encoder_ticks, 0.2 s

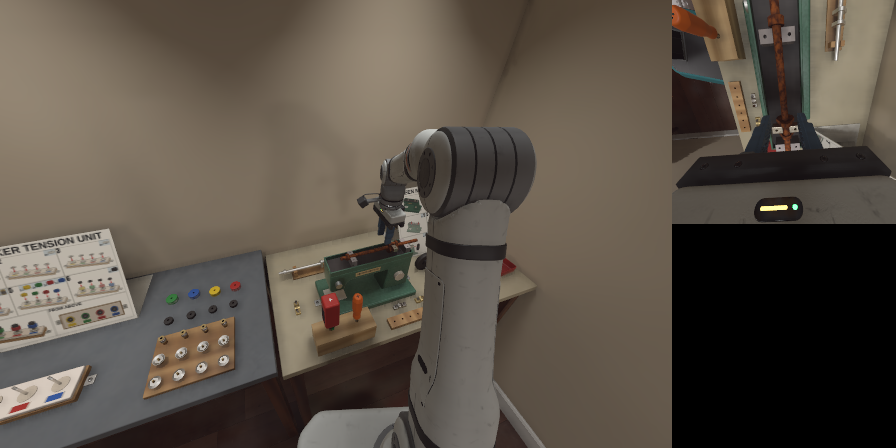R joints 4 23 98 1 58 -110, 586 -33 261, 0 1 -100, 96 28 0, 36. Torso joints 482. Base. Camera 10 146 767, 79 -3 -62, -4 -100 0
2091,2311,3167,2054,2714,792,36,482,0,0,2048

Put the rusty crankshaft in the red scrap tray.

2091,2316,3175,2052,2698,794,36,482,0,0,2048
